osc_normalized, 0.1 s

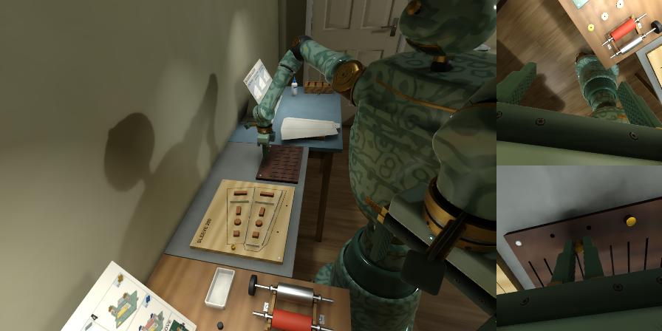R 219 -547 60, 0 0 -100, -64 -77 0, 12. L 450 291 443, 0 0 -100, 0 -100 0, 110. Base. Camera 678 357 762, -30 -74 -60, -90 43 -8

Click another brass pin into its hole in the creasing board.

[0.053, 0.135, 0.006, 0.000, 0.000, 0.000, 1.00, 0.000, 0.000, 0.000, 0.000, 0.000, 0.000, -1.00, 0.000, 0.000, 0.000]
